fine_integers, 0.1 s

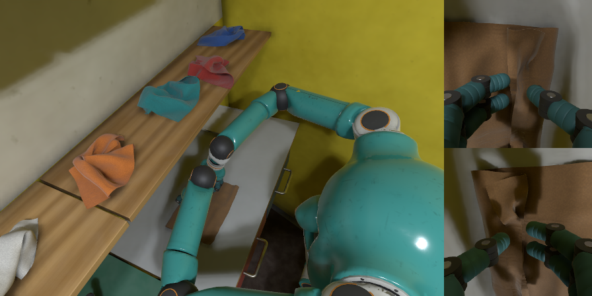R 525 -89 875, 34 1 -94, -94 0 -34, 16, tips 0 -17 146, 12 16 146, -12 16 147. L 525 31 877, 35 0 -94, 94 1 35, 16, tips 0 17 145, 12 -16 146, -12 -16 146. Base. Camera 173 393 1659, 34 -61 -71, -91 -42 -7
52472,-8915,87526,-20273,20247,-3457,1601,0,-1708,14569,1152,1617,14648,-1151,1590,14683,52544,3086,87666,20192,20295,3654,1645,0,1748,14514,1151,-1599,14637,-1151,-1615,14640,0,0,0

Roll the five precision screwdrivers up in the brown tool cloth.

52064,-9056,87520,-20398,20366,-3299,2731,0,-2508,14569,1152,2417,14648,-1151,2390,14683,52187,3230,87657,20361,20448,3478,2912,0,2648,14514,1152,-2499,14637,-1151,-2515,14640,24,6,2
